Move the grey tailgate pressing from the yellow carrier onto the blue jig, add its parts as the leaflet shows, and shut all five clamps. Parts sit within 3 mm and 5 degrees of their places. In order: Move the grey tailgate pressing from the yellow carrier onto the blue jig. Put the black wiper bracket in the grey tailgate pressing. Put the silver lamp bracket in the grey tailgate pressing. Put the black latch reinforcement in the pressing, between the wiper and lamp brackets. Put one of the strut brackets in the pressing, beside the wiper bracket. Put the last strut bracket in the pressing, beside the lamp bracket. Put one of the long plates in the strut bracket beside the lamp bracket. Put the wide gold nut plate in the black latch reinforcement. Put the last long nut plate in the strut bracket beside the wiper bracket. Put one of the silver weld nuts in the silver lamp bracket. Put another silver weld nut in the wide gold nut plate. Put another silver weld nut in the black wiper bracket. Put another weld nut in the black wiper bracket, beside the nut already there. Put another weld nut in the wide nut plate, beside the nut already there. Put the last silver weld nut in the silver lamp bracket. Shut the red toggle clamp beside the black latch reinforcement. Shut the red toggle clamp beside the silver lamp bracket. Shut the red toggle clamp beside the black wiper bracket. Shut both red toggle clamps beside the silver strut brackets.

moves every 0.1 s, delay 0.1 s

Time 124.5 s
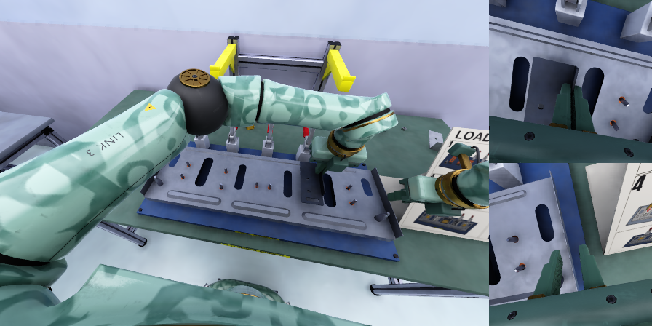C552 R601601302506594534598500482023e636541224 L555600325503598517598500482002e481535310 E510552

hold
hold
L499501503500500501500
L499504506500500502500
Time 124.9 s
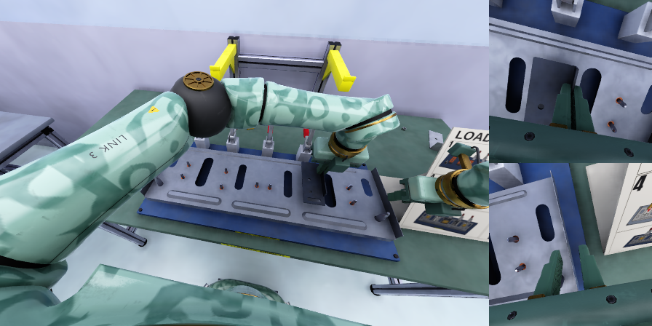C552 R601601302506594534598500482023e636541224 L556600325504598518598499482002e483536309 E510552

L499508505
L499510501
L500509499
L500507499
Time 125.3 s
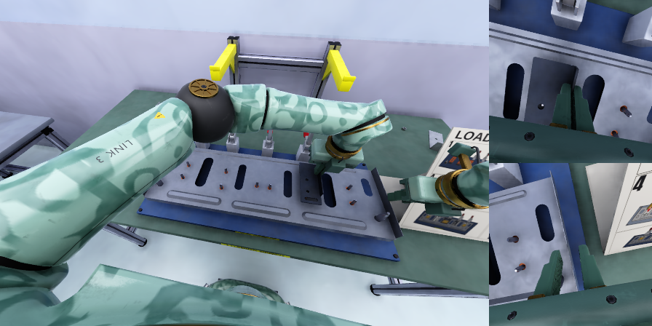C552 R601601302506594534598500482023e636541224 L555604327502598518598501482002e484538308 E510552

L500507500
L499508500
L499508500
L499507500
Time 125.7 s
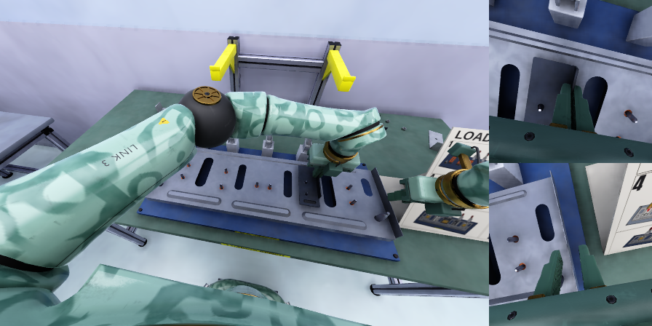C552 R601601302506594534598500482023e636541224 L556609327502598518598501482002e484541308 E510552

L499504500
L499502500
hold
hold
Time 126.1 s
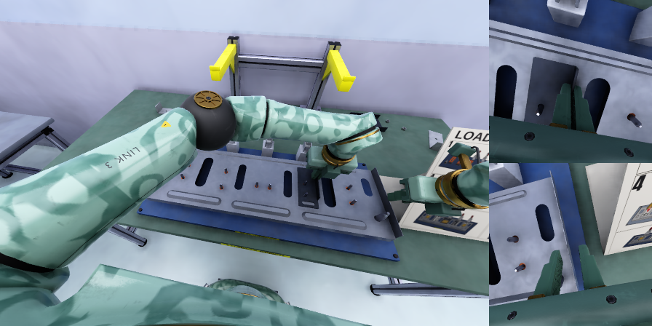C552 R601601302506594534598500482023e636541224 L556610327502598518598501482002e484542308 E510552

L499500500500500500516
hold
hold
hold
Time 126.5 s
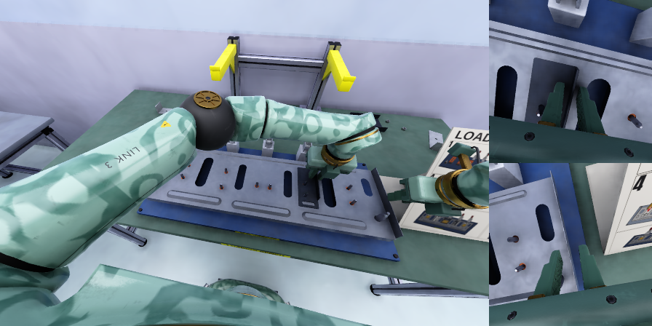C552 R601601302506594534598500482023e637541224 L555610327503598518598501482018e484542308 E510552

L500498499
L500494498
L500488497
L499480496
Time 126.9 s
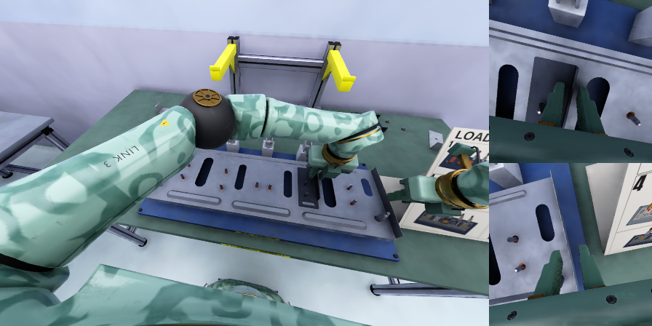C552 R601601302506594534598500482023e636541224 L555608327502598518598501482018e484540308 E510552

L496474495500501500500
L482475498500504501500
L466480502500507502510
L454487506499508503500
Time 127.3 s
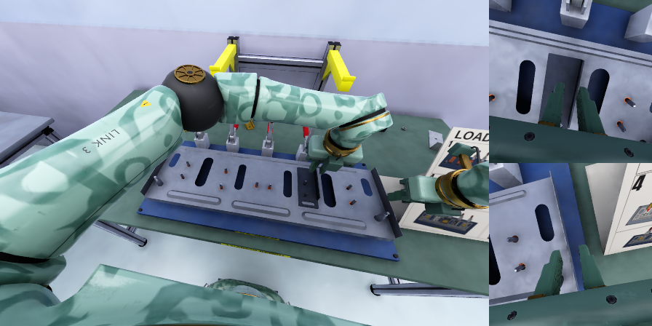C552 R601601302506594534598500482023e636541224 L550599326503598518598502478024e480534311 E510552

L447493508499510504500
L445496508499511504500
L445497509499512504500
L444498509499513504500
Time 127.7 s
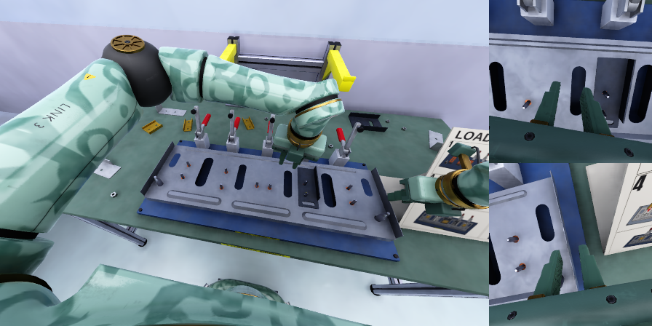C552 R601601302506594534598500482023e636541224 L528595329501598517593506463028e460528319 E510552

L444498509498513504500
L444499509498514505500
L445499509498514505500
L444500509498515505500
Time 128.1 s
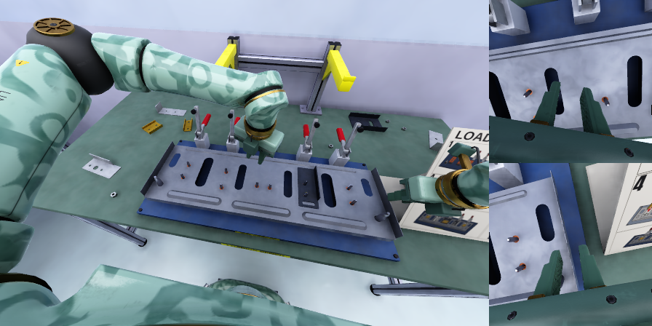C552 R601601302506594534598500482023e637541224 L504595333499599516583510445028e437524321 E510552

L444499509498515505500
L444500509498515505500
L444500509498516505500
L444500509498516505500
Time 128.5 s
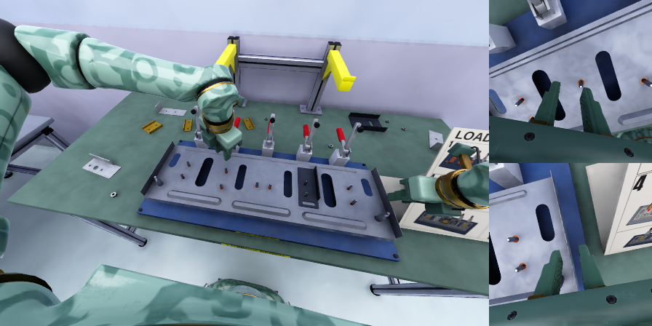C552 R601601302506594534598500482023e637541224 L476594337495599514565513425028e411521315 E510552

L444501509497516504500
L444501509497516504500
L444501509498516505500
L445502509498516505500
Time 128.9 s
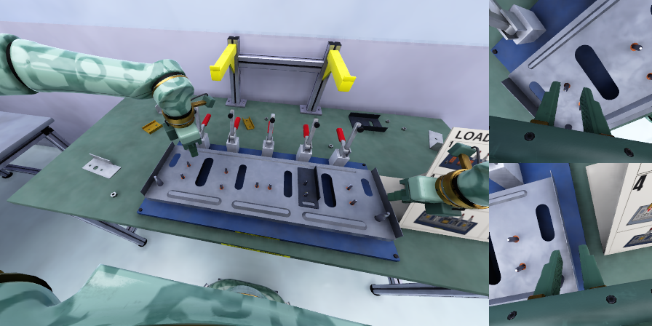C552 R601601302506594534598500482023e637541224 L455595341493599512547514413028e398520308 E510552

L445503509497516504500
L444503509497516504500
L444504509497516504500e474510476
L444506509497516504500e476515478
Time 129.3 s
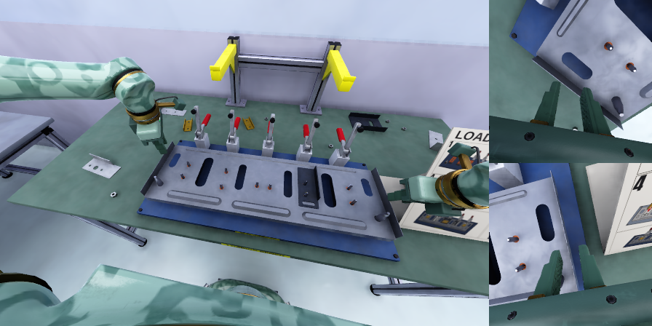C552 R601601302506594534598500482023e637541224 L432596344491599510523512403028e384522297 E510552

L444507509497515504500e481515478
L444508508497514504500e483513479
L445508508497514504500e487514482
L445510508497514504500
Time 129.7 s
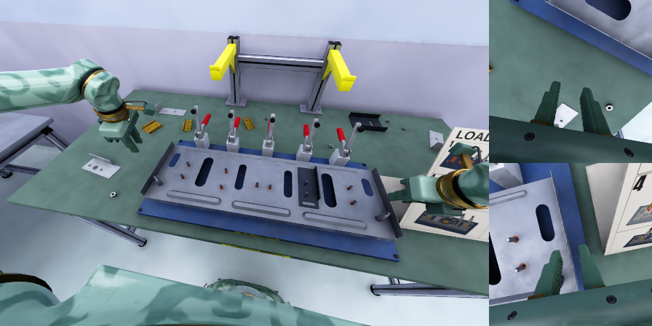C552 R601600302506594534598500482023e637541224 L408599348488599508500508400028e375528287 E510552

L445512508498513503500
L446513508498513503500
L446515508498512503500
L447516508498511503500
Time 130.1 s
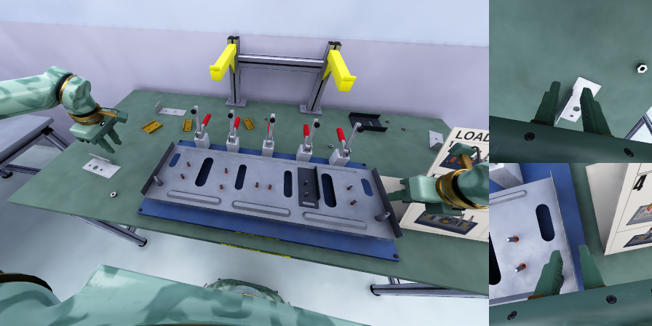C552 R601601302506594534598500482023e637541224 L384604352486599507480504402028e371532282 E510552

L449517508498510502500
L458515507498508502500
L469512505499506502500
L483507503
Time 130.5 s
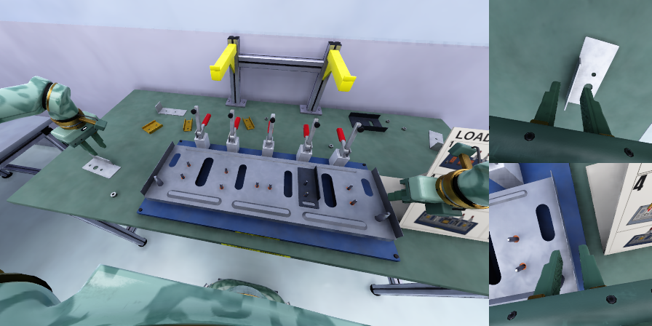C552 R601601302506594534598500482023e637541224 L365611355484599505467500406028e372535283 E510552

L494502501
hold
hold
L499507497
L498516496500501500500
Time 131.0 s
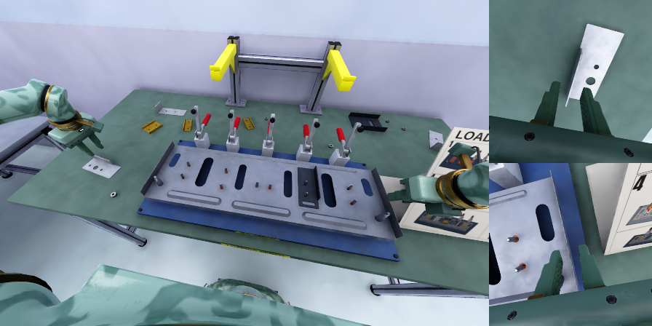C552 R601601302506594534598500482023e637541224 L362613355484598506465500406028e372535284 E510552

L497524498
L496526500
L497521501
L498514500
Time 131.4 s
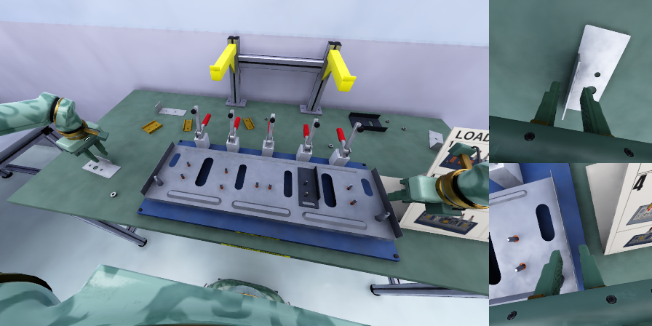C552 R601601302506594534598500482023e637541224 L360622354484598506464499407028e373538286 E510552

L499506500
hold
hold
L500500500501500500472
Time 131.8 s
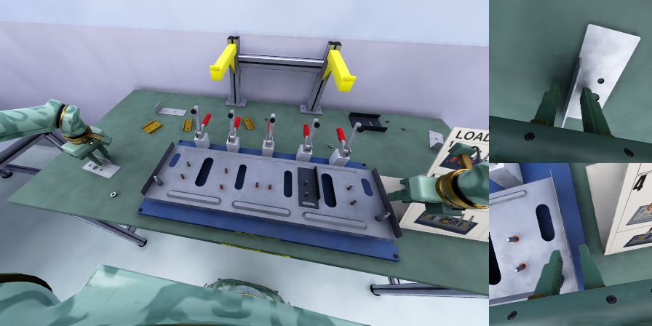C552 R601601302506594534598500482023e637541224 L360626355484598506464500407028e374540287 E510552

hold
hold
L500499499
hold
hold
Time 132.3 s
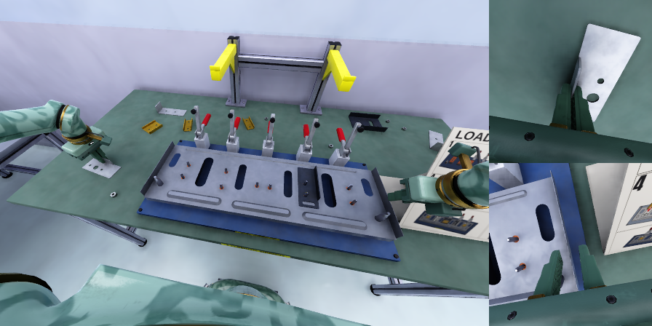C552 R601601302506594534598500482023e637541224 L360626355484598506464500407002e374540287 E510552

L500496499
L501492499
L502487499
L504482499499499500500
